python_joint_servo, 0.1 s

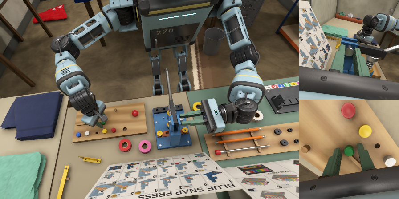R joints 99 65 -76 91 -96 85 -35, 520 -431 34, 2 5 -100, 87 -50 -1, 34. L joints 92 7 -47 52 -53 61 -77, 647 -74 214, -1 -100 -2, -100 1 0, 18. Torso joints 397. Base. Camera 874 -173 734, -54 -2 -84, 11 99 -9
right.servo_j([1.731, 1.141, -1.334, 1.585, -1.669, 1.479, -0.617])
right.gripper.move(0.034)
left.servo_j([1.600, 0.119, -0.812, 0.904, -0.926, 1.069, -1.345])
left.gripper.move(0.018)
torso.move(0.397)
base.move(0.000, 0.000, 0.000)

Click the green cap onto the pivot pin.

right.gripper.move(0.009)
left.gripper.move(0.009)
